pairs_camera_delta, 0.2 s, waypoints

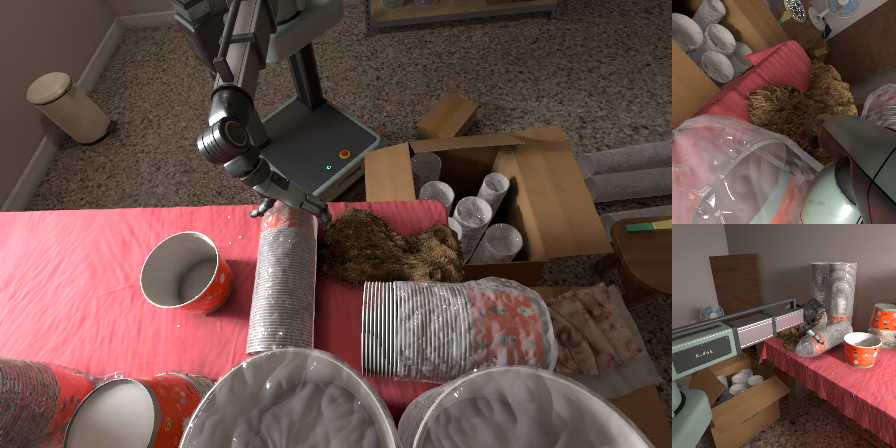R -103 -6 771, -4 73 68, 100 7 -1, 96, tips 15 -37 106, 21 130 107, 3 131 108, -13 131 104. Camera 1450, -13 -47 -87

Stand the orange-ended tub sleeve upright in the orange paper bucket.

position x=-1 y=-6 z=-26 rotation rx=+0.2 ry=-0.1 rz=+0.5 thumb thumb_x=+0 thumb_y=+0 thumb_z=+0 index index_x=+0 index_y=+0 index_z=+0 middle middle_x=+0 middle_y=+0 middle_z=+0 ring ring_x=+0 ring_y=+0 ring_z=+0
